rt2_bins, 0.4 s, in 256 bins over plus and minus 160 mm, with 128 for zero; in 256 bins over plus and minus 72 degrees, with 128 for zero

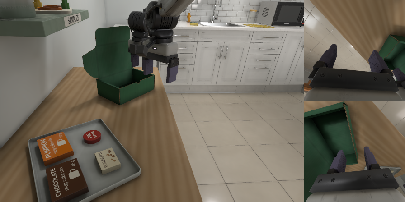R 119 42 151, 0 0 -100, -88 47 0, 50. L 3 232 188, 0 0 -100, 86 -50 0, 87. Base. Camera -95 818 402, 18 -87 -47, -98 -22 3

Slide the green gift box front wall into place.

0 134 132 122 128 128 128 120 168 174 107 129 128 186 19 128 128 128
